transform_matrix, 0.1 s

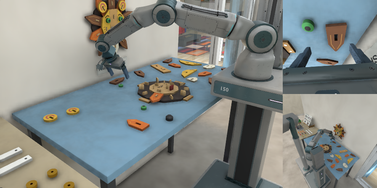R 200 -645 866, -49 -6 -87, 13 -99 0, 96. Base. Camera 1118 275 1302, -71 -59 -39, -64 77 -1
matrix: 0.862 0.128 -0.491 0.200 0.112 -0.992 -0.062 -0.645 -0.495 -0.001 -0.869 0.866; gripper: 0.096
base: 0.000 0.000 0.000

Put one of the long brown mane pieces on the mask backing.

matrix: 0.862 0.128 -0.490 0.199 0.111 -0.992 -0.063 -0.646 -0.494 -0.001 -0.869 0.847
